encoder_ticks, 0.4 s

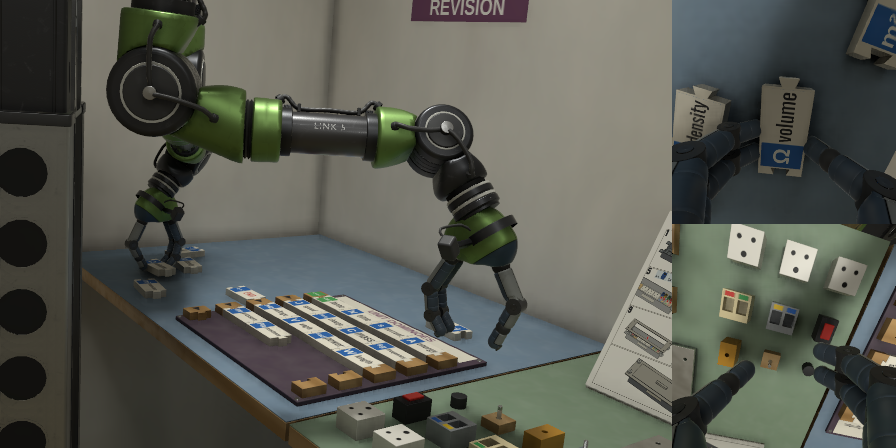R joints 8 -12 102 -28 -61 -133, 430 -311 134, -1 0 -100, -68 73 1, 52, tips 0 -35 146, 12 34 147, -12 34 147. L joints 82 -13 82 -31 -95 -48, 56 443 15, 0 0 -100, -88 -48 0, 34, tips 0 25 144, 12 -27 146, -12 -27 146. Torso joints 837. Base. Camera 35 -1212 449, 23 95 -20, 97 -22 7
2134,1917,3203,1733,1360,532,52,0,-35,146,12,34,147,-12,34,147,2977,1900,2980,1696,969,1496,34,0,25,144,12,-27,146,-12,-27,146,837,0,0,2048

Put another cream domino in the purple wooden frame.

2133,1917,3203,1732,1359,532,52,0,-35,146,12,34,147,-12,34,147,2756,1853,3119,1789,831,1653,19,0,11,140,12,-13,143,-12,-13,143,837,0,0,2048
